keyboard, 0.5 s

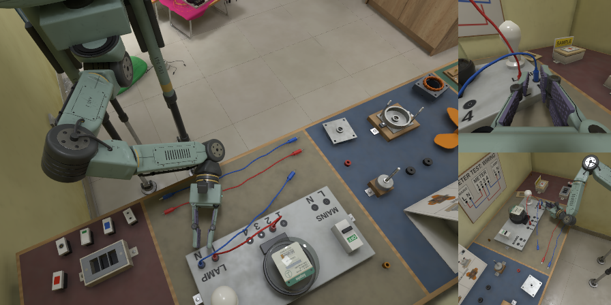R -95 763 177, -5 19 -98, -100 2 5, 21. Base. Camera 836, -3 86 50, 100 4 0

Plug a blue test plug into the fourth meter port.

> d27 r23 w50 i18 e6 l6
